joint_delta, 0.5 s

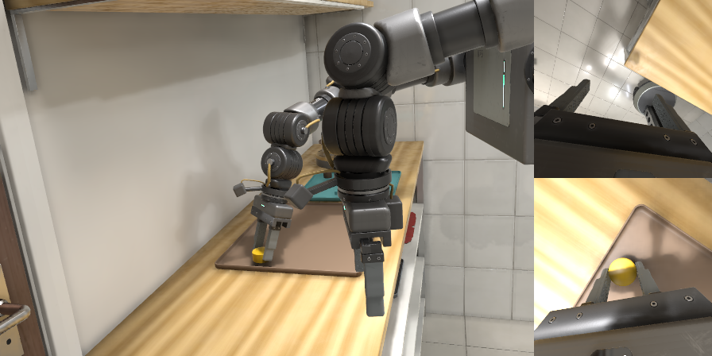R joints 83 -12 -102 42 -60 -6 115, 664 72 31, 30 17 -94, 50 -87 0, 44. L joints 131 58 -144 93 -72 19 118, 480 541 181, 0 0 -100, 0 -100 0, 110. Torso joints 763. Base. Camera 549 1155 504, 8 -96 -27, -99 -5 -10

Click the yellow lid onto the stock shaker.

R525651547750442416635490 L497501500501503498501500 T503 B500500500
